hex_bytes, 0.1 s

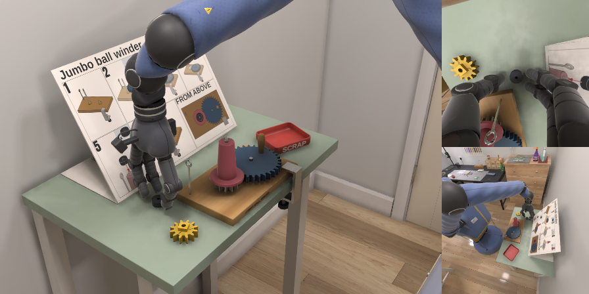R -137 617 856, 0 100 -1, -60 1 80, 39, tips 0 -31 177, 15 30 178, -15 30 178. Base. Camera 651, -1 51 86, 100 1 0

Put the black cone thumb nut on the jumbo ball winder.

7FD80281A800800800C4E8007EB806800800800800800800800800800
